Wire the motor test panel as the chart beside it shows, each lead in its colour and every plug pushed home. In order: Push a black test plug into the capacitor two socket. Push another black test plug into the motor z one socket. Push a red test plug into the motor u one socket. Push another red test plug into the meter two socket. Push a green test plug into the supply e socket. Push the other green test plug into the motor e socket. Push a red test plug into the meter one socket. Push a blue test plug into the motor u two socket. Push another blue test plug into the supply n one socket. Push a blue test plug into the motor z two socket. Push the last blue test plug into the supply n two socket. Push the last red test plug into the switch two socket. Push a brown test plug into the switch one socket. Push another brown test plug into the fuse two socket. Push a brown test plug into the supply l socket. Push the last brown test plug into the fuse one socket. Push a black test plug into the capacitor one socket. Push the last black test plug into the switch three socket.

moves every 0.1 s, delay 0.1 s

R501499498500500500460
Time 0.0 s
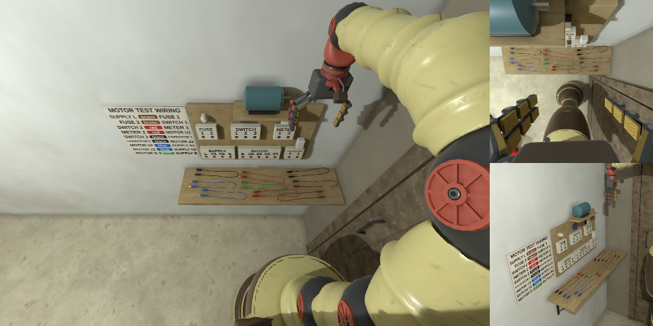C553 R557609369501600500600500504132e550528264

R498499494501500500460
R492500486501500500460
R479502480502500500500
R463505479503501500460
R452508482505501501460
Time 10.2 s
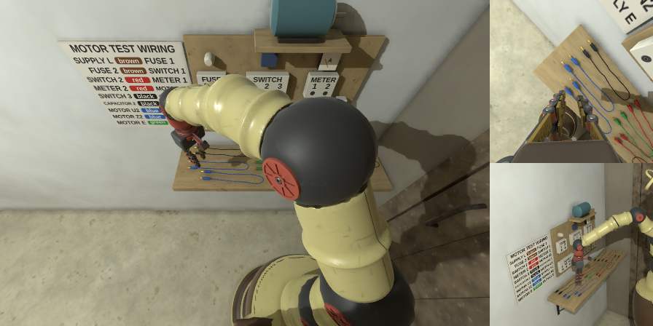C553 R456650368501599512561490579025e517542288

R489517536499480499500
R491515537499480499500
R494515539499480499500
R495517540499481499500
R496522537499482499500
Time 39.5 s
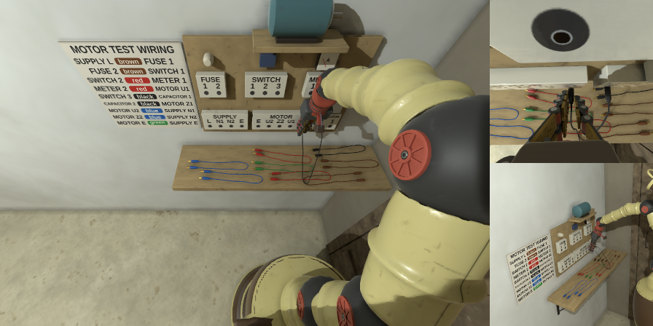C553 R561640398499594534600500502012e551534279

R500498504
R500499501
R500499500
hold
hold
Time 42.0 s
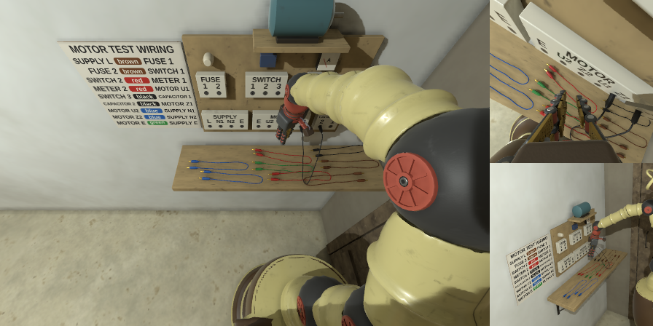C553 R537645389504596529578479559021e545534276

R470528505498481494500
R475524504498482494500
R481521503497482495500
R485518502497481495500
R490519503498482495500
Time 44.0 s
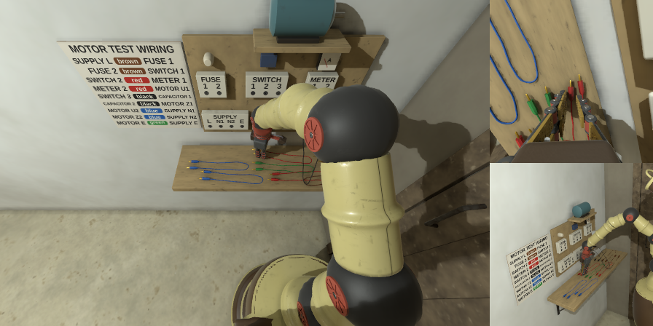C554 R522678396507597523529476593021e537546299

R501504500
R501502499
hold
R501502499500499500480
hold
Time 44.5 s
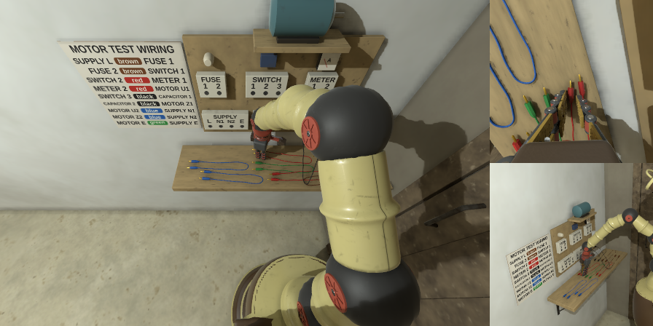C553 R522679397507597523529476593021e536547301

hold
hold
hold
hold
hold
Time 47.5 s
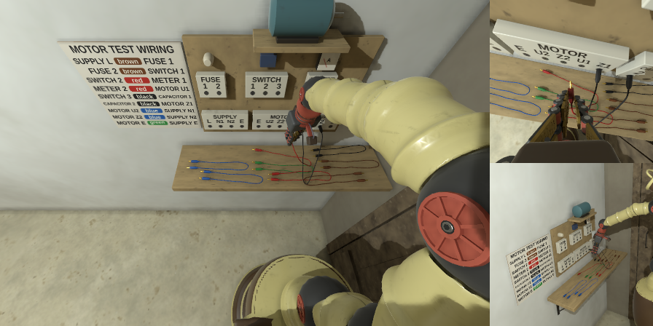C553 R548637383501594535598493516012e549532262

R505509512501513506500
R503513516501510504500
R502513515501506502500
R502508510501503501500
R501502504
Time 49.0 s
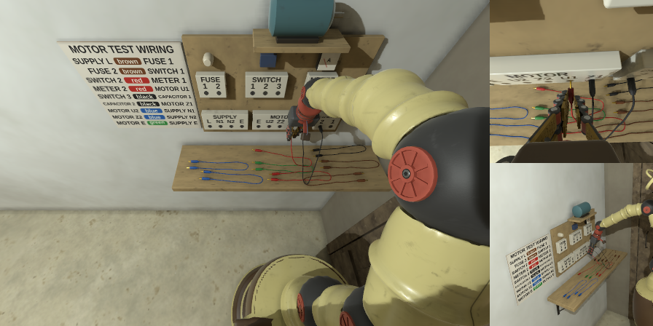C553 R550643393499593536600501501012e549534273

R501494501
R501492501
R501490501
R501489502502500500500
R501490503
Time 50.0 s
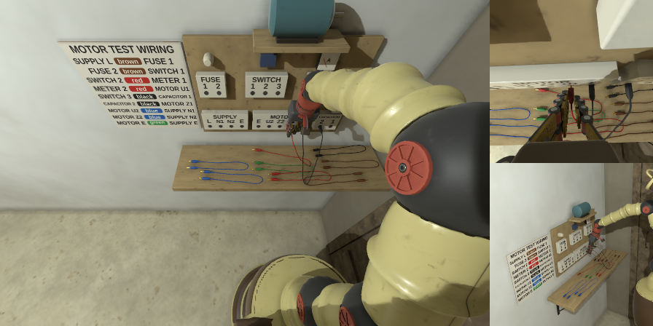C553 R550640396499594535600501501012e549534276

R501497511
hold
R501497507
R501497504
R501498501
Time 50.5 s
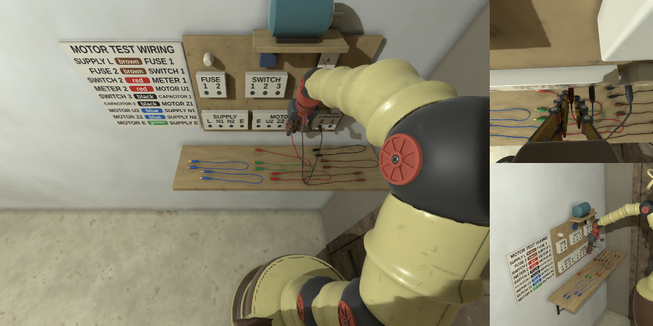C553 R550640398499594534600501501012e549534278

R501498500
hold
hold
R501498501501500500515
R501498501501500500509
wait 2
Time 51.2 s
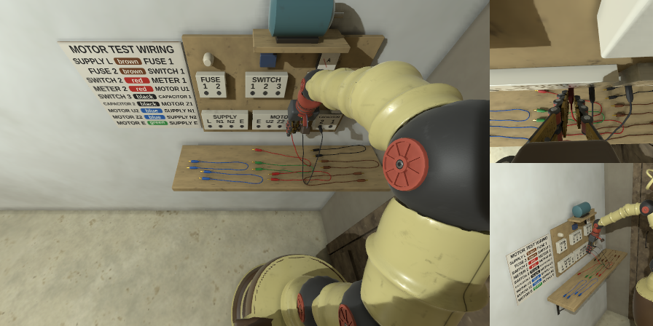C553 R550640397499594535600501501012e549534276

hold
hold
hold
hold
R501494495
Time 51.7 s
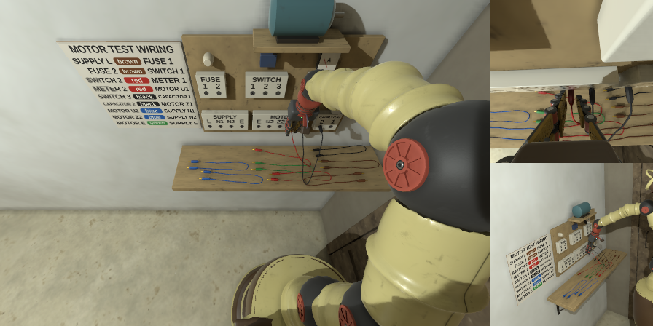C554 R550640397499593536600500501021e549534275

R501488491500499500500
R500481485501496498504
R498476479501491496500
R495479479500486494500
R493487484499483493500
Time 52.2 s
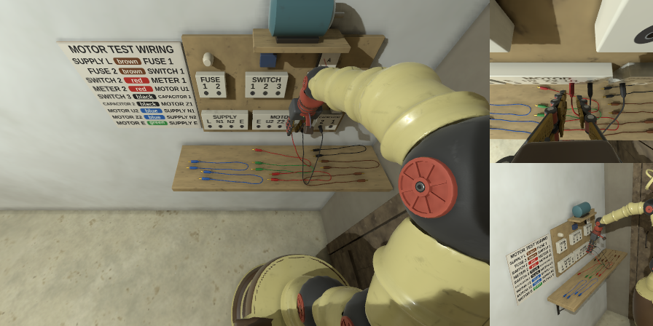C553 R549632390500593537599497509023e549532264

R491498491499482492500
R490503494500482492500
R488507495500482492500
R485510495500482492500
R481515497500482492500
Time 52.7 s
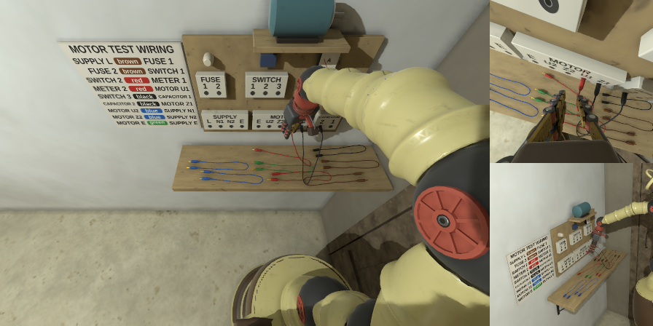C553 R543633386501593536590483540025e548532263

R478520500500482492500
R476524503499482492500
R475527505499481492500
R477527506500481492500
R480525507500482493500
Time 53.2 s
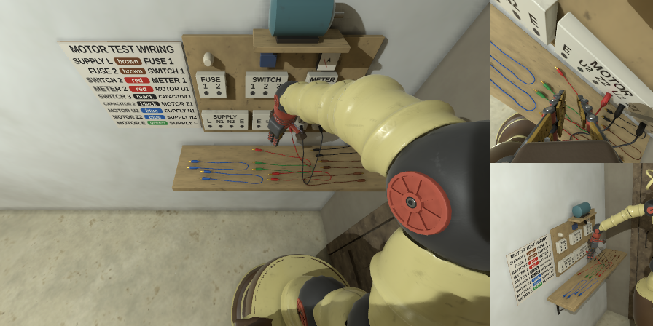C553 R531645388504593536568471567025e545534271

R484522508500482493500
R486521510500482492500
R488521511500482492500
R489521511500482493500
R491523512500482493500
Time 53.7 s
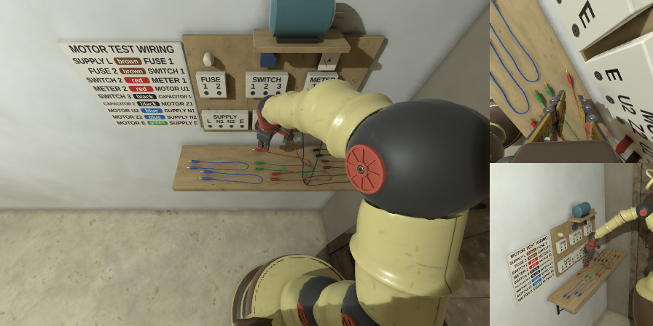C553 R523658393505593536539464585025e540538282

R494528513500484493500
R497527513500488495500
R499522510500493497500
R501512505500497499500
R501504501
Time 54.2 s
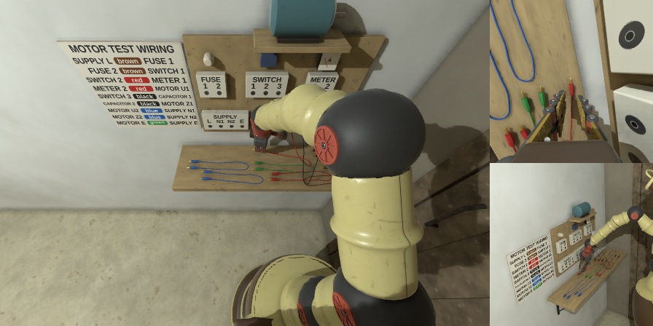C554 R520671399506593536516463591025e537543293

hold
R501498499
hold
R501501501
R502505503501499500500
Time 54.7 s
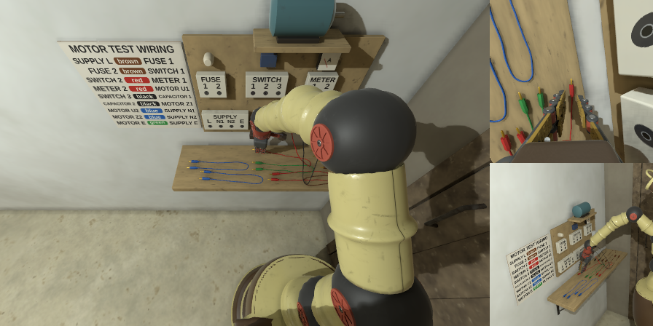C554 R520672400506593537516463591025e537543293

R502510504
R503512505
R502511505
R502509504500500500500
R502507502
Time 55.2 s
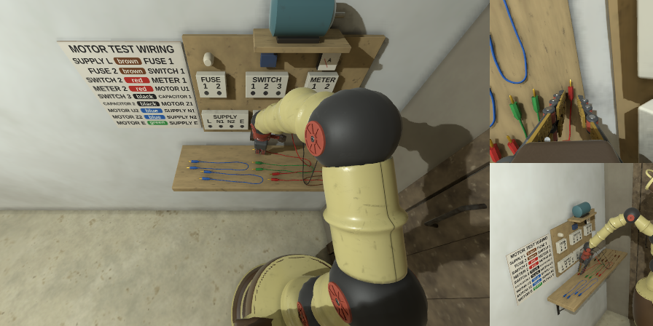C554 R521678402506593537515462591025e537546298

R502504501
hold
hold
hold
R501502500501500500486
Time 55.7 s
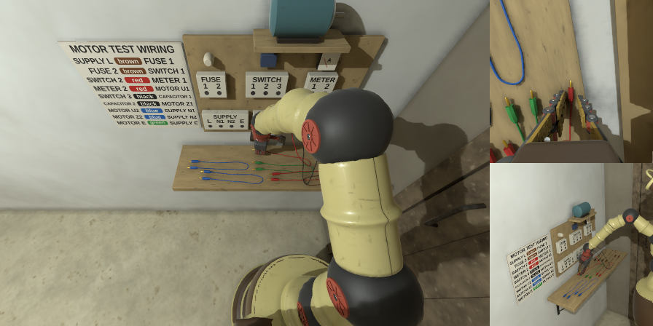C553 R521679404506593537515463592025e536547300

hold
hold
hold
hold
hold
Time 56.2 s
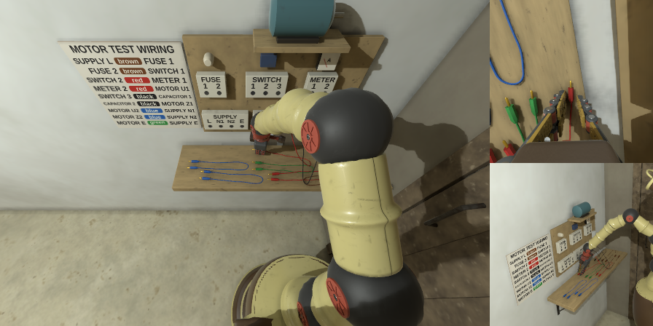C553 R521679404506593537515462591018e536547300

hold
R502498499500500500497
R502498498
R501498493
R500498488
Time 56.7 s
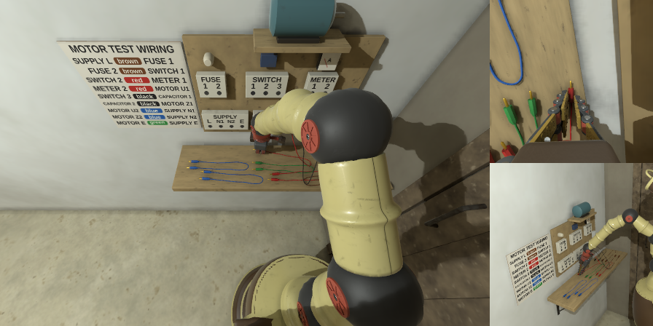C554 R521680402506593537515463591012e536547299

R500498486
R500499488500500500507
R500499493
hold
R501499499
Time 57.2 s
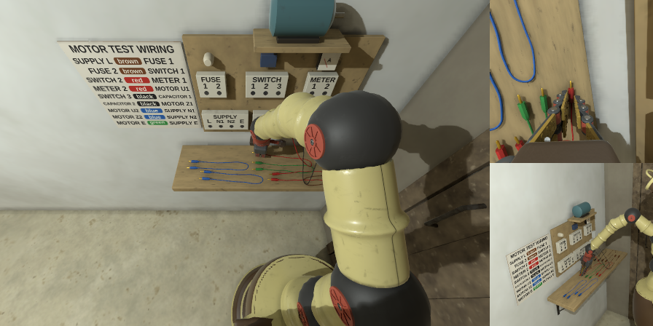C554 R521680398507593537515462591013e536546296

hold
hold
hold
R501499499498500501500
R501499500496500501500
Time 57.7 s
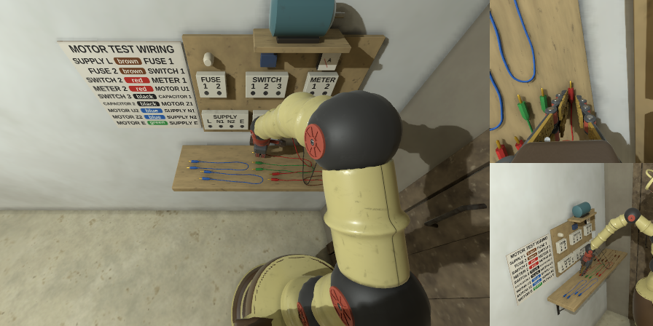C553 R521679398506593536515463592019e537546296

R501500501494500501500
R501500500494500501500
R501501500
R501502499
hold
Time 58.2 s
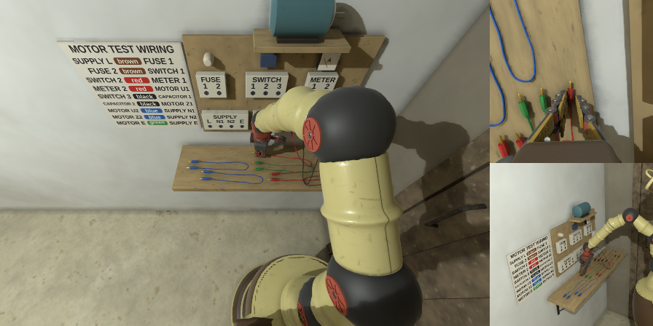C554 R521679399505595530516470594019e536546299

R501502499500500500481
hold
hold
hold
hold
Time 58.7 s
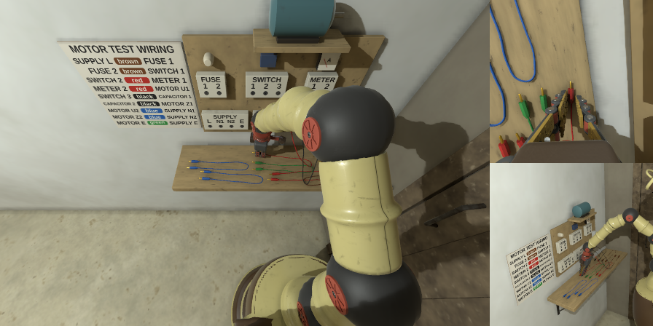C553 R521680399505595529516470594016e536546300

hold
hold
hold
hold
hold
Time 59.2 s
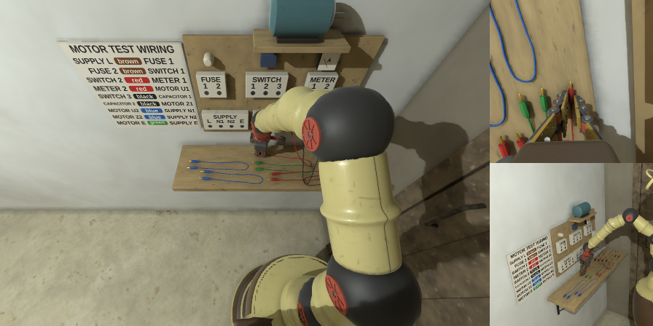C553 R521680399505595529516470594012e536547300

hold
hold
R502490498500501502500
R502479496500504504500
R503464493500508508500
R504458491500511510500
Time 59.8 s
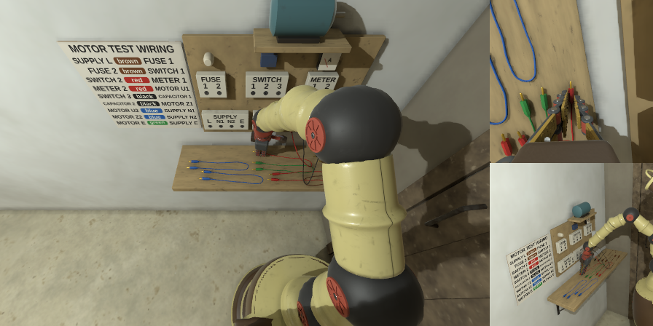C554 R521675397503596529520471593012e539543294

R505460491499512512500
R506467493499513513500
R507473495498514514500
R508474495498515514500
R509474494497514513500
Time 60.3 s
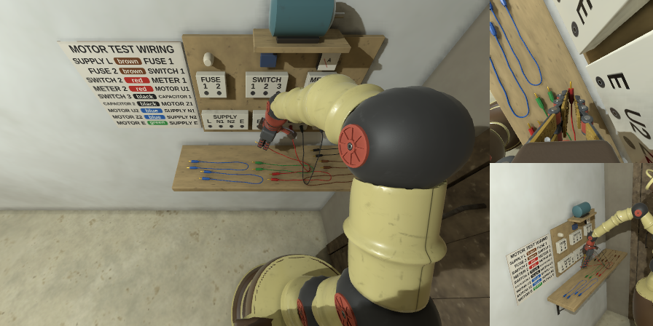C554 R523658394488595529547480586012e544537284

R509473493497513513500
R510473493497513513500
R512473492496514513500
R514472492495514513500
R515471491495513514500
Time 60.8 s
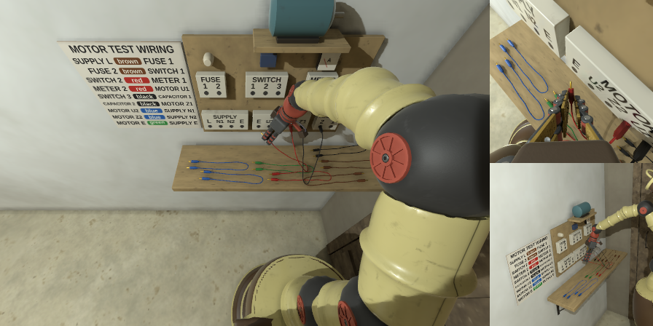C553 R528645391473592528569498572012e549534276

R517470491495513514500
R520469490494513513500
R524466489494513513500
R527464488494512513500
R531464488493512513500
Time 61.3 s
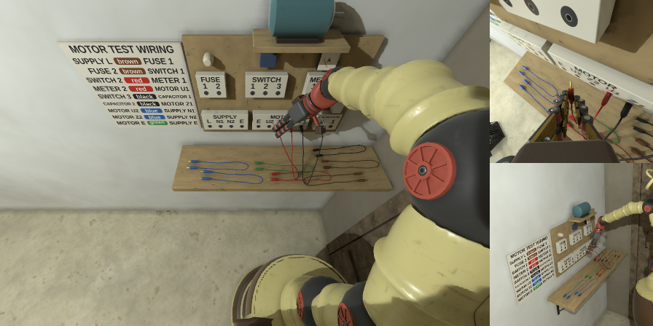C553 R538629386458586528582522553012e552532269

R533465490492512513500
R534467493492512513500
R534470494491511513500
R535471496491511512500
R535473498491511512500
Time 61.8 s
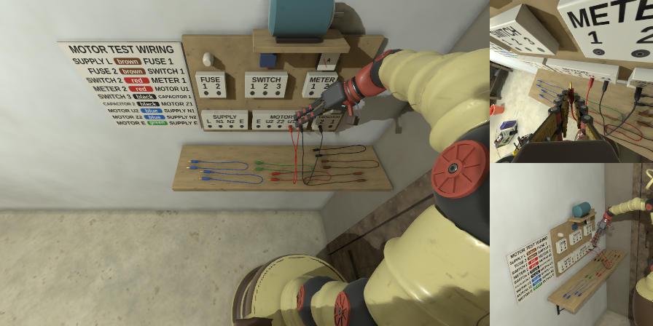C553 R554612382445579527583547530012e557531269

R535475501490511513500
R533478505490510513500
R529485512491509511500
R522492517492507509500
R512499516495505507500
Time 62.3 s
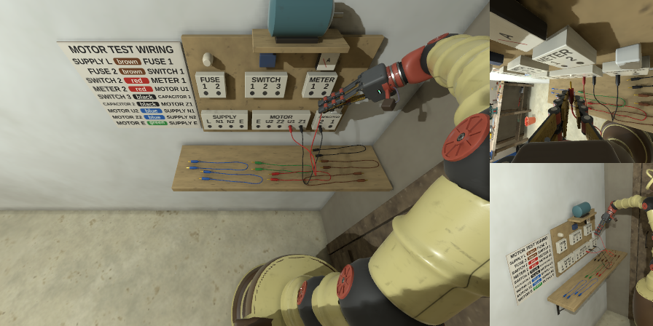C553 R571602385434571526574567506012e566534280

R504501512498503504500
R500501505
R499498500500501500500
hold
hold
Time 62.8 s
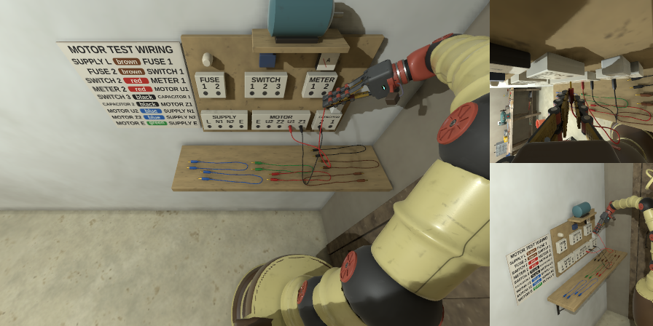C554 R573602390431568526571571501012e568535283

hold
hold
R498499499
hold
hold
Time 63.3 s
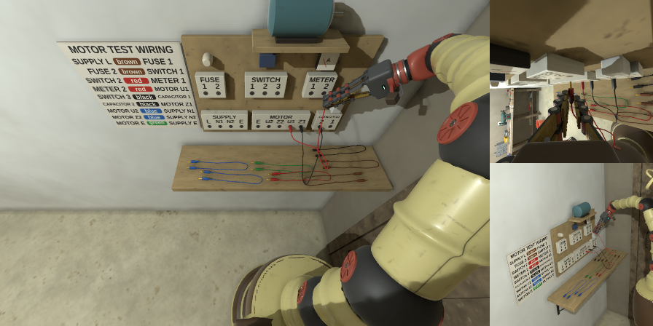C554 R573602390431568526571571501012e568535283

R498498499
hold
hold
hold
hold
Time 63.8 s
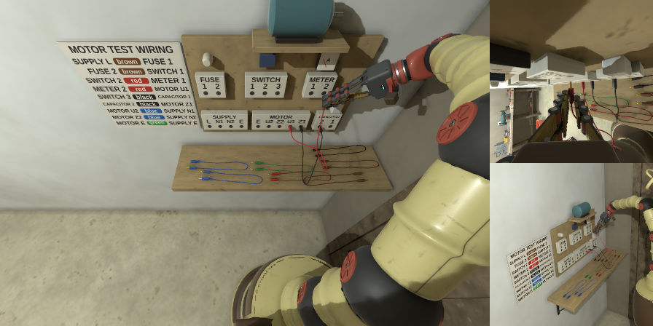C554 R573602390431568526571571501012e568535283

R499499502
R498499506501499500500
R498499507
R499499505
R499498503
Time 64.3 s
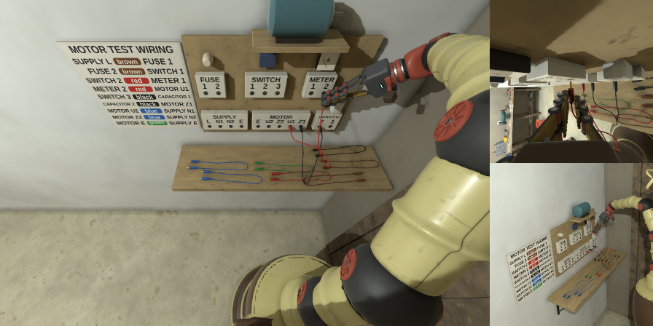C554 R572603392431568525571571502012e569536285

R499497502
R500497502
R501496502
R502495501
R503494501
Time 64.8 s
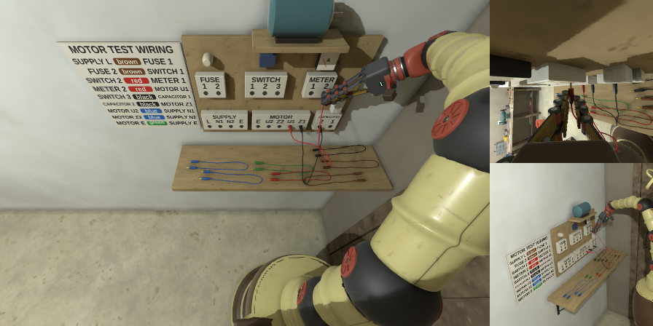C553 R573602394431568524571571502012e570537287

R504494502
R504494503
R502495504
R501497506
R500498507
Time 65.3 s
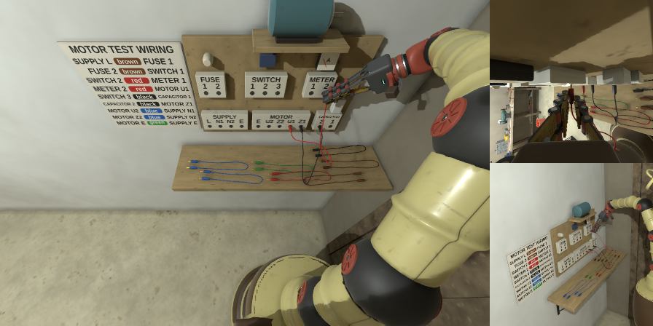C553 R574601395431568524570571502012e570537288

R500498509
R499498510
R499498511
hold
hold
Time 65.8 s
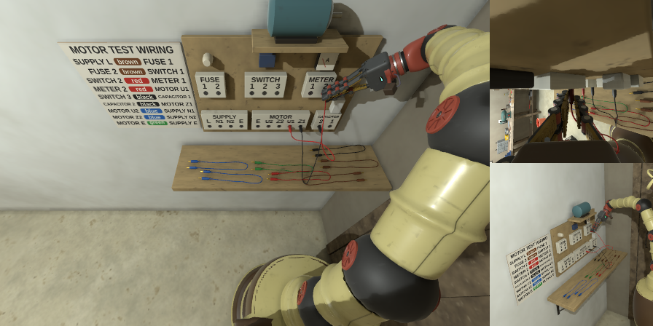C553 R574601398431568523570571502012e571539293

R499499504
R499499501
R499499500
hold
hold
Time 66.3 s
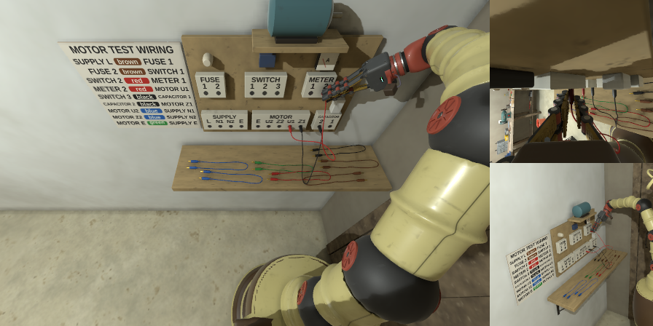C553 R574601397431568524570571502012e571538290

R498499501501501500515
R498499501501501500509
hold
hold
hold
hold
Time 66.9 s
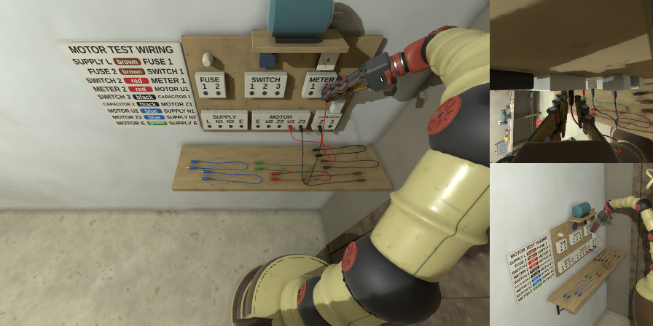C554 R574601397431568525570571502021e570538289

R501495495
R506490492501500499500
R508484485502497497504
R506479476504494494500
R498480471507490491500
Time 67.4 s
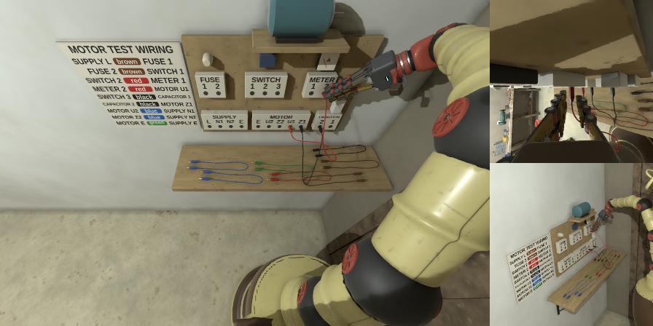C554 R576597393432569525572569506021e569536284

R486486473508488489500
R477495478508486489500
R473503482507486489500
R472510484507486489500
R472516485507485489500
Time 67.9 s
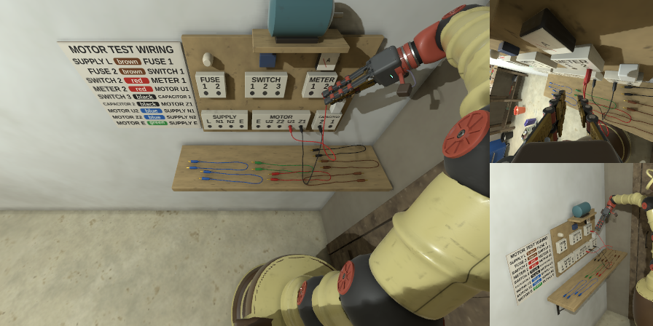C553 R568594382440578521579553531025e560531273

R472522486507485489500
R472528488507485490500
R472533490506485490500
R472539492505484490500
R472542494505484490500
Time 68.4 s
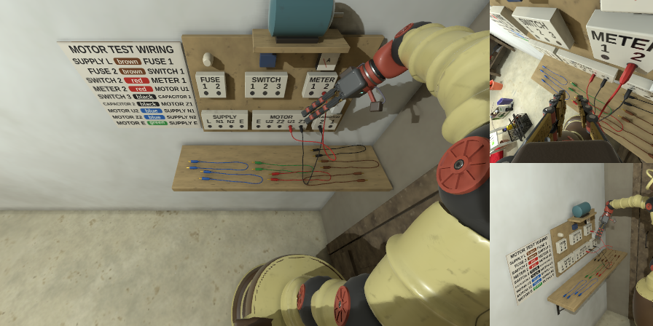C553 R554609377451586516575532557025e554530268

R473544494505484491500
R474543495505484491500
R476541496505484491500
R477539498505484491500
R479537499504483491500
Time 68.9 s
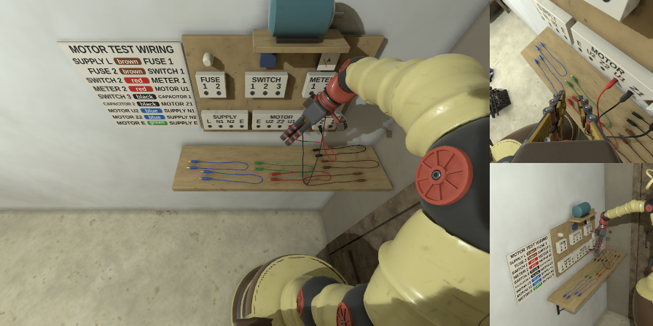C553 R540632375462592511559515579025e551532270

R481534499503483492500
R482532500503483492500
R484530501503483492500
R484528502502483492500
R486527502502483493500
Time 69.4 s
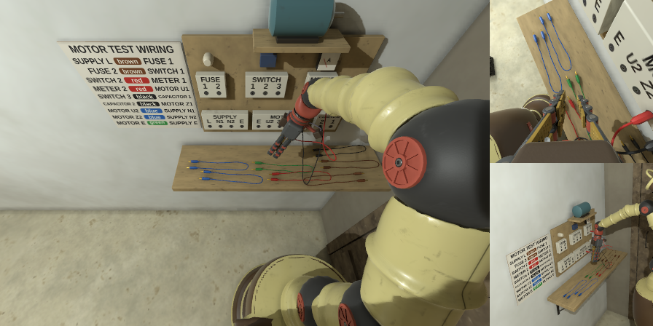C553 R530650375474596505533504594025e548536279

R486527503502483493500
R488529502501483493500
R489533502500485494500
R492531501500488496500
R495523501501493498500
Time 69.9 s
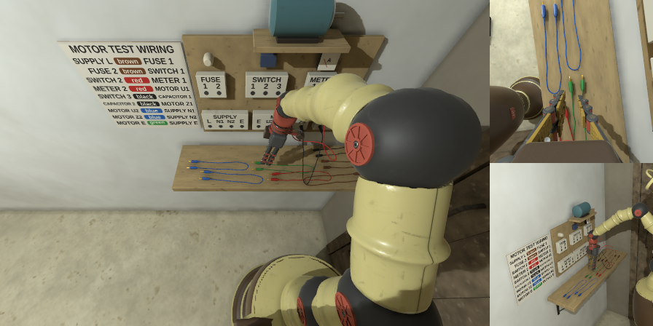C554 R523666377485599500505501600025e544541290

R498512499501497499500
R500505498
hold
hold
hold
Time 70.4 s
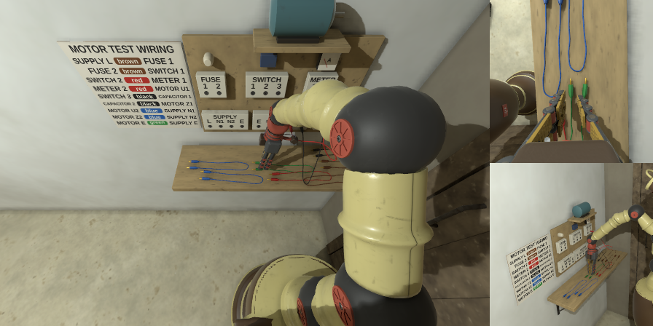C554 R522671377486599500500500600025e543542292

hold
hold
R502497499
hold
R502498499
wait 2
R500503499500499500500
R500509498
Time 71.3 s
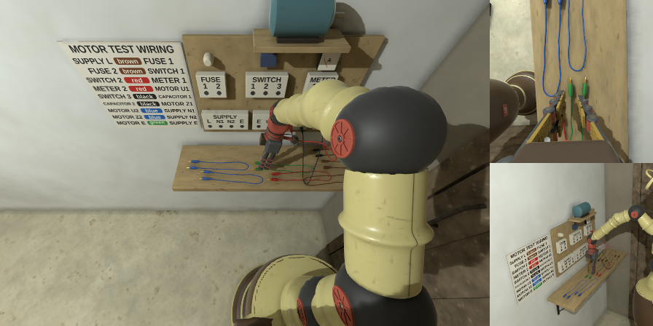C554 R523671377486599500500500600025e543542292

R499513498
R499514499
R499512498
R499510498
R500507499
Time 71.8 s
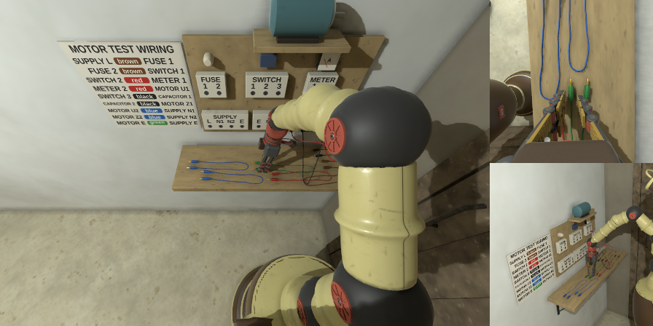C554 R522678377486599499499500600025e542544295

R501505499
hold
R501502499501499501475
hold
hold
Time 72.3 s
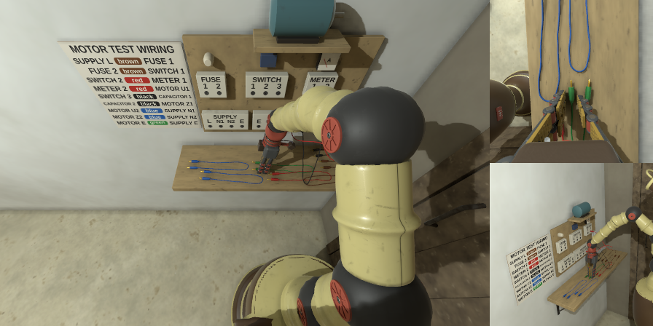C553 R521680377486599500499500600025e542545297

R501503500500500500500
hold
R501502501
hold
hold
